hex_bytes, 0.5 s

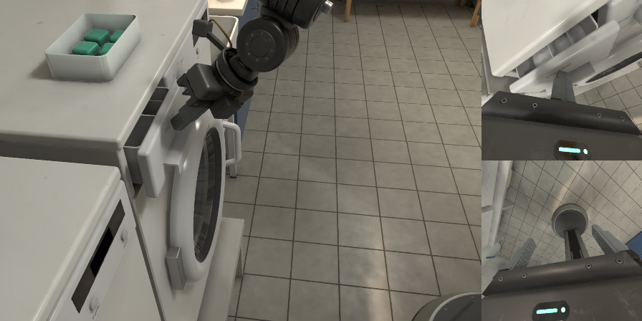R 513 341 856, 0 100 0, 80 0 59, 110. L -110 419 579, -68 72 10, 61 49 62, 0. Camera 1566, -1 66 75, 100 2 0

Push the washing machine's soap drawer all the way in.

8007FF8008008008000008DB72D92580F8097FFFF2
